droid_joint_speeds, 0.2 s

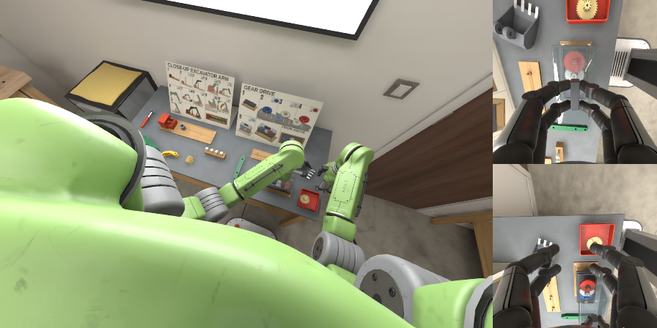R joints 2 -33 79 51 140 119 -46, 442 -211 144, 0 1 -100, -100 -5 0, 45, tips 19 -30 146, 18 31 147, -18 31 147, -18 -31 147. L joints -37 -22 54 73 44 -127 83, 389 -25 144, 7 -2 -100, -100 -4 -7, 7, tips 18 11 146, 18 -12 146, -18 -11 146, -18 12 145. Torso joints 842. Base. Camera 89 21 865, 39 16 -91, 38 -93 0

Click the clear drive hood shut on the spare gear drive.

[0.18, 0.10, 0.02, -0.09, -0.02, 0.04, -0.20, 0.64, 0.000, 0.000, 0.000, 0.000, 0.000, 0.000, 0.000, 0.000, 0.000, 0.000, 0.000, 0.000, -0.02, 0.07, -0.16, -0.06, -0.14, 0.23, -0.12, 1.00, 0.000, 0.000, 0.000, 0.000, 0.000, 0.000, 0.000, 0.000, 0.000, 0.000, 0.000, 0.000, 0.000, 0.000, 0.000, 0.00]
